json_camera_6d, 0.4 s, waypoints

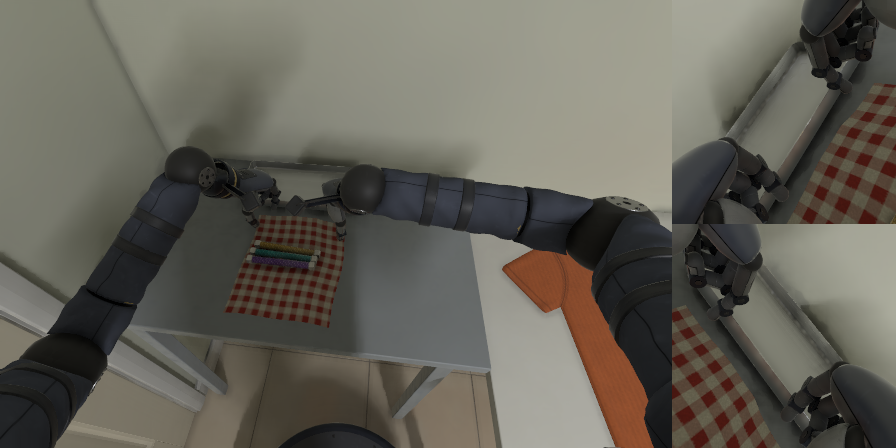R -2 -7 696, 0 62 79, -28 -76 59, 37, tips 15 9 125, 15 79 125, 6 44 74, -10 40 66, -21 39 59. L -153 -23 710, 0 62 78, -56 65 -52, 26, tips 15 -18 125, 15 -76 126, 6 -43 74, -10 -40 66, -22 -39 59. Base. Camera 583, 0 -62 -79
{"right": {"position": [-0.002, -0.007, 0.696], "rotation": [-0.961, 0.217, -0.173, -0.277, -0.757, 0.592], "gripper": 0.037, "thumb": [0.015, 0.009, 0.125], "index": [0.015, 0.079, 0.125], "middle": [0.006, 0.044, 0.074], "ring": [-0.010, 0.040, 0.066], "little": [-0.021, 0.039, 0.059]}, "left": {"position": [-0.153, -0.023, 0.710], "rotation": [0.828, 0.442, -0.345, -0.561, 0.648, -0.516], "gripper": 0.026, "thumb": [0.015, -0.018, 0.125], "index": [0.015, -0.076, 0.126], "middle": [0.006, -0.043, 0.074], "ring": [-0.010, -0.040, 0.066], "little": [-0.022, -0.039, 0.059]}, "base": [0.000, 0.000, 0.000]}

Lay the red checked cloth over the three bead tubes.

{"right": {"position": [-0.003, -0.002, 0.701], "rotation": [-0.961, 0.216, -0.172, -0.276, -0.758, 0.591], "gripper": 0.019, "thumb": [0.015, 0.020, 0.124], "index": [0.015, 0.068, 0.125], "middle": [0.007, 0.044, 0.074], "ring": [-0.010, 0.040, 0.066], "little": [-0.021, 0.039, 0.059]}, "left": {"position": [-0.153, -0.018, 0.715], "rotation": [0.828, 0.442, -0.345, -0.561, 0.648, -0.515], "gripper": 0.018, "thumb": [0.015, -0.024, 0.124], "index": [0.015, -0.067, 0.125], "middle": [0.006, -0.043, 0.074], "ring": [-0.010, -0.040, 0.066], "little": [-0.021, -0.039, 0.059]}, "base": [0.000, 0.000, 0.000]}
